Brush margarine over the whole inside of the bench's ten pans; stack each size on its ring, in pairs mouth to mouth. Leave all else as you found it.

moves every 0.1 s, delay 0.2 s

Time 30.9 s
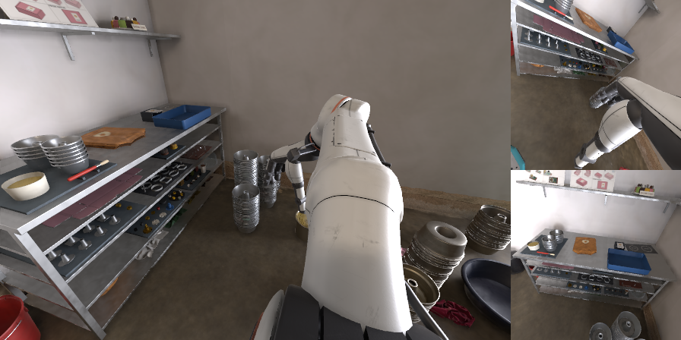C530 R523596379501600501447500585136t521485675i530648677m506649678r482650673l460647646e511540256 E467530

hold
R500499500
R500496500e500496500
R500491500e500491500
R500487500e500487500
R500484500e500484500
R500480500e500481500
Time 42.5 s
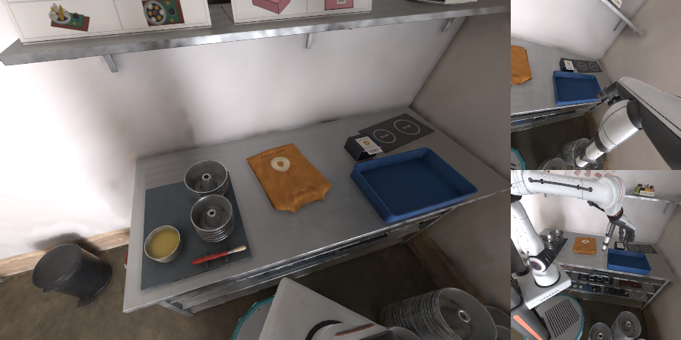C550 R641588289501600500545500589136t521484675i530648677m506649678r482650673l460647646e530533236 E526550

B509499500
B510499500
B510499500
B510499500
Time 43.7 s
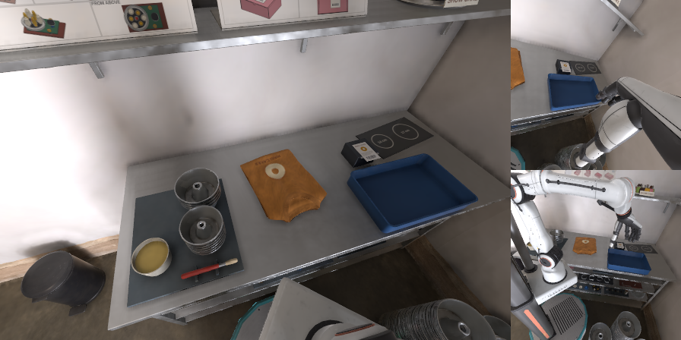C550 R641588289501600500545500589136t521484675i530648677m506649678r482650673l460647646e530533236 E526550

B508500500
B507500500
B507499500
B506499500
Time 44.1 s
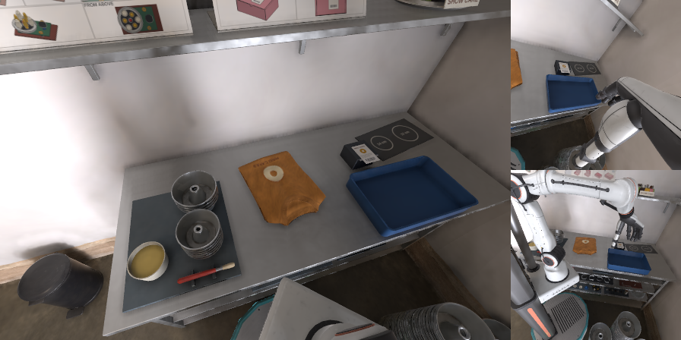C550 R641588289501600500545500589136t521484675i530648677m506649678r482650673l460647646e530533236 E526550

B505500499
B504500499
B503500500
B502500501
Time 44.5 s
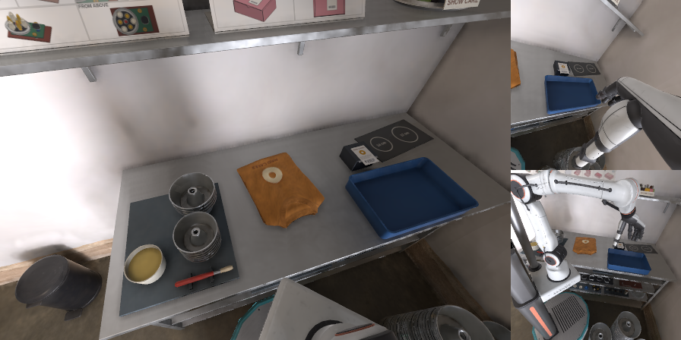C550 R641588289501600500545500589136t521484675i530648677m506649678r482650673l460647646e530533236 E526550

hold
B501499500
hold
B502500500
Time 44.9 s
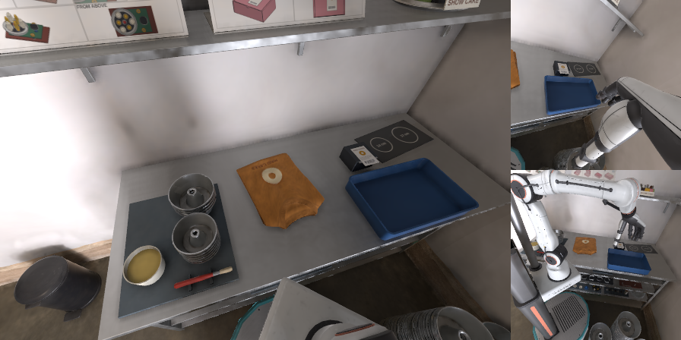C550 R641588289501600500545500589136t521484675i530648677m506649678r482650673l460647646e530533236 E526550

B503500500
B503500500
B504500500
B504500499
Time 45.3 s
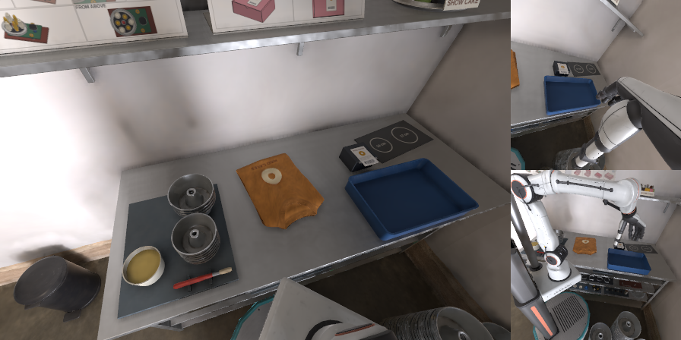C550 R641588289501600500545500589136t521484675i530648677m506649678r482650673l460647646e531533237 E526550

B505499499
B505499500
B505499500
B505500500
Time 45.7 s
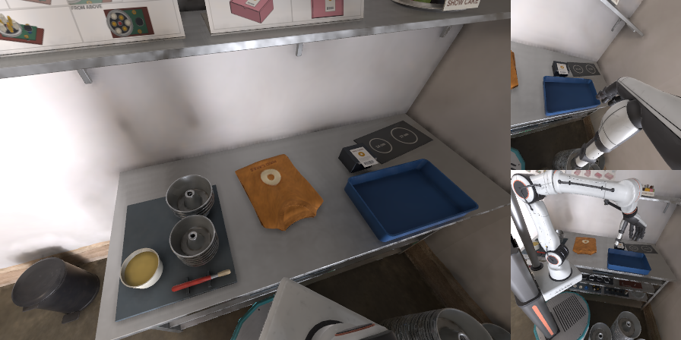C550 R641588289501600500545500589136t521484675i530648677m506649678r482650673l460647646e531533236 E526550

B505500500
B504500500
B504499500
B503500500
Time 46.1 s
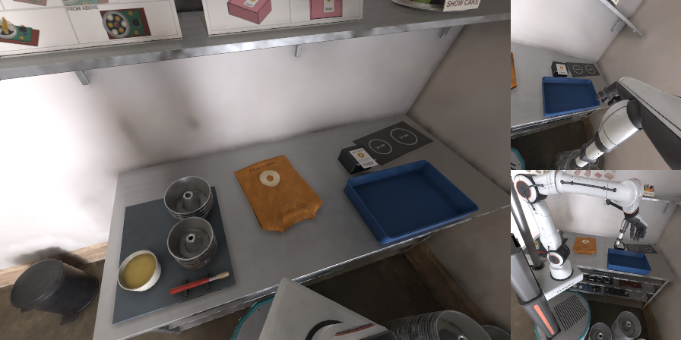C550 R641588289501600500545500589136t521484675i530648677m506649678r482650673l460647646e530533236 E526550

B503500500
hold
hold
hold
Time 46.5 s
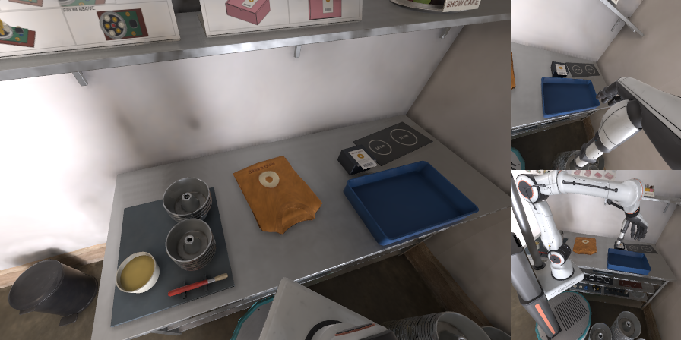C550 R641588289501600500545500589136t521484675i530648677m506649678r482650673l460647646e530533236 E526550

hold
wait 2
Ri501500500r500491501l500499501
Ri502500500m502500500r500454496l502475509
Ri503500500m503500500r502415462l507431500
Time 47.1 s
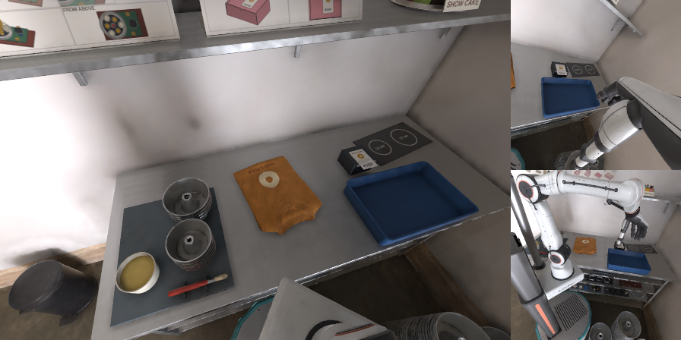C550 R641588289501600500545500589136t521484675i530648677m506649678r482650673l460647646e530533236 E526550

Rr503426433l510413463
Rr503463431l507443435
Rr501492462l502482444
Rr501499487l499500474
